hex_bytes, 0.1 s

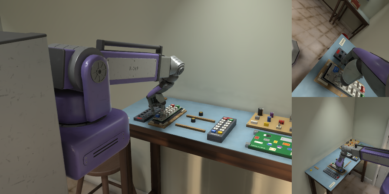R 36 511 1221, 15 99 -7, -82 16 55, 8, tips 15 29 122, 15 67 123, 6 35 85, -9 31 76, -18 32 69. Base. Camera 559, -1 34 94, 100 3 0

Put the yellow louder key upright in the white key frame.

7BC8237C27FA7EE803EAB7F97DE8067FB81580080080080080A80880F7FC802811800800800
